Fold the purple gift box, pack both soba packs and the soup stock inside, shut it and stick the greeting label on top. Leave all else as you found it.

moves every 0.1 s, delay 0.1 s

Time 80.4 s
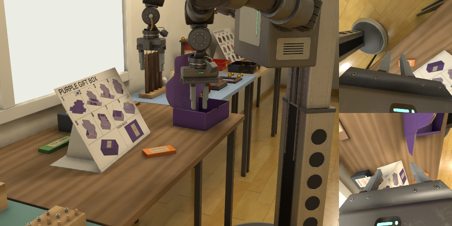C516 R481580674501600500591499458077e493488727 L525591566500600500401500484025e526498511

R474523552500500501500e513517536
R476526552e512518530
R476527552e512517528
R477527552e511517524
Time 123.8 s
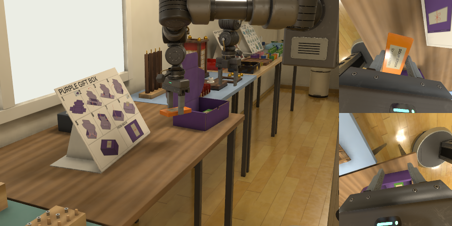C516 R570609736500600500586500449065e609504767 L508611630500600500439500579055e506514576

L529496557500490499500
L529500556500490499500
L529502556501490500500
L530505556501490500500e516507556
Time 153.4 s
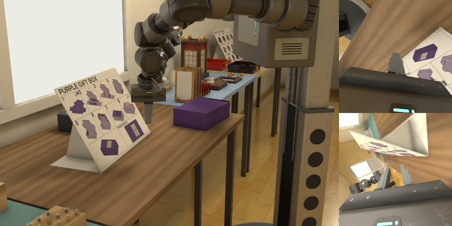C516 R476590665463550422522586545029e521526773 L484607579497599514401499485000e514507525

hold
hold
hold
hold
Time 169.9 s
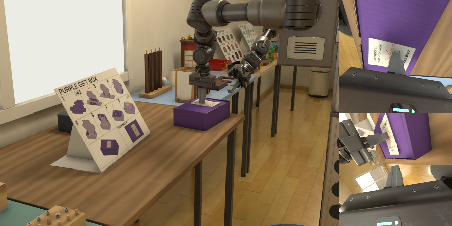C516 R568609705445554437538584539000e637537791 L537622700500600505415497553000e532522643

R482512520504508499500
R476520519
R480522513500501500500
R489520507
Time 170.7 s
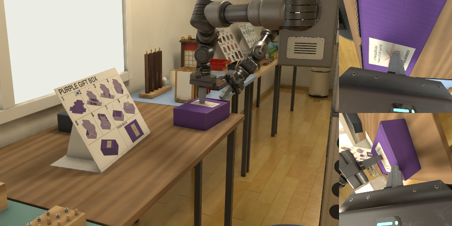C516 R560620714438558447544581538000e634541790 L537622700498600501415497553000e535523645

L499503498
L499503498500499500524
L500503498
L501503497500500499522
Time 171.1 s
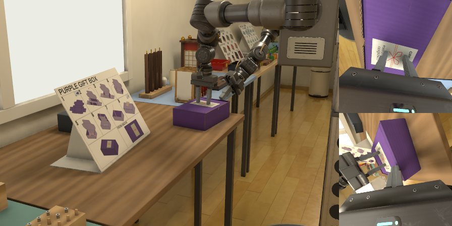C516 R559620714438557447544582537000e634542790 L538622699497600502415497553048e534523645

L502503496
L502503497500500500522
L501503497499500500500
L501503497
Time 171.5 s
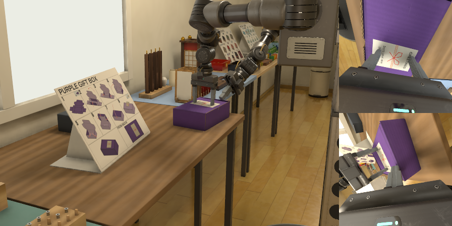C516 R559620714438558447544582537000e634542790 L538622698498600502415497552084e533523644

hold
hold
hold
R505488503501500499531e505488503 L499484492
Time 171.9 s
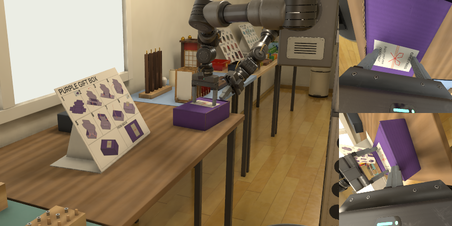C516 R559620714438557447544582537000e634542790 L539622698497600502415497552088e533523644

R510470507501500499540 L498466483
R515456511501500499540 L495457469500500499500
R520455513501500499540 L494464455
R523457514500500500540 L491471446499500499500
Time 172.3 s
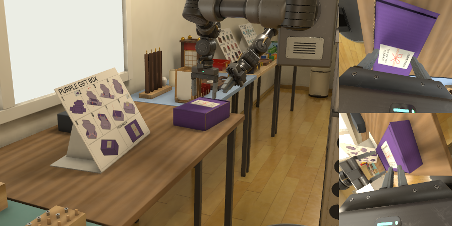C516 R563609717439559447545581538019e640535792 L538611690498600501415498552088e528516638

R521461514500500500540 L490474445
R514474510500499500536 L489474446499500499500e474475452
L491474446
R501498500 L490474445499500498500
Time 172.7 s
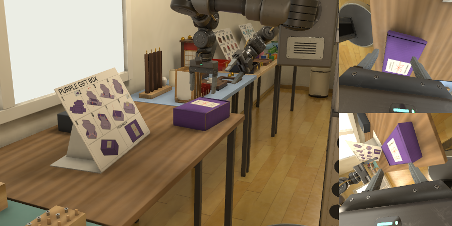C516 R570596722439559448545581538076e657526793 L535601670499600501415498552088e516507620

L491477448
L493484464
hold
hold
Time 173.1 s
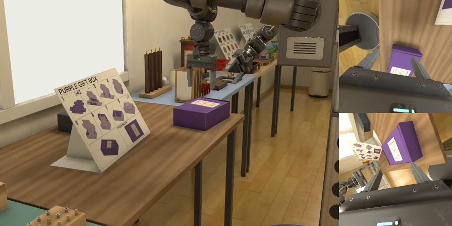C516 R570596722439559447545581538077e657525793 L532594653500600501415500552088e510500602

hold
hold
hold
hold
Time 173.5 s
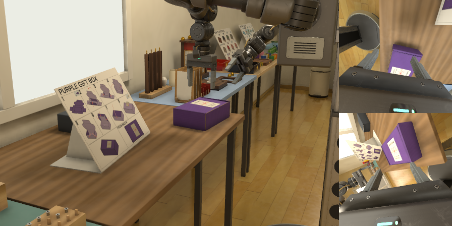C516 R570596722439559447545581538077e657525793 L532593653500600500415500552088e510500602

R500500498 L500500498
R500500499
hold
hold
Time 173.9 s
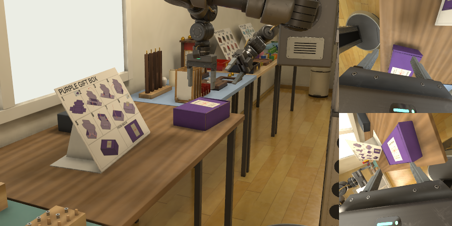C516 R570596722439559447545581538077e657525793 L532593653500600500415500552088e510500602

hold
hold
hold
hold
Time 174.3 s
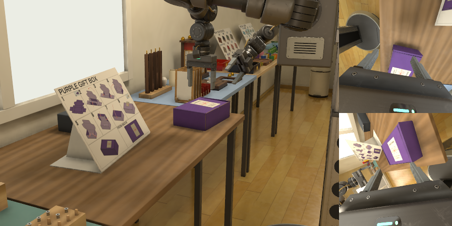C516 R570596722439559447545581538077e657525793 L532593653500600500415500552088e510500601

hold
hold
hold
hold
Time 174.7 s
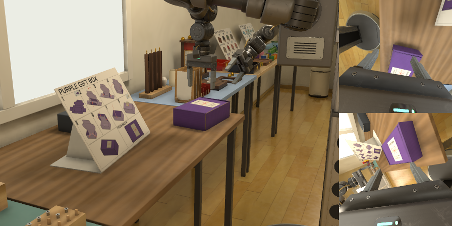C516 R570596722439559447545581538077e657525793 L532593653500600500415500552088e510500601

done
